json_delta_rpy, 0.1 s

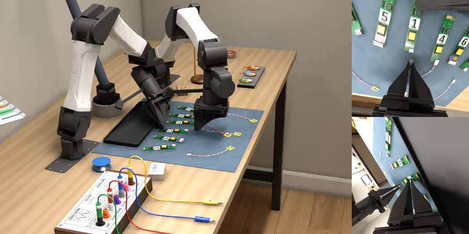R 234 -63 25, 68 -22 -70, -66 22 -71, 3. L 342 -36 20, -5 0 -100, -20 98 1, 7. Camera 985 -1539 823, -39 82 -43, 91 41 -3

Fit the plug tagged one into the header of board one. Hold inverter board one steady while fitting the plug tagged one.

{"right": {"rotation": {"roll": 0.2, "pitch": -0.2, "yaw": -0.2}}, "left": {"position": {"x": -0.6, "y": -1.0, "z": -0.3}, "rotation": {"roll": -0.2, "pitch": 0.1, "yaw": 0.0}, "grip": 0.00}}
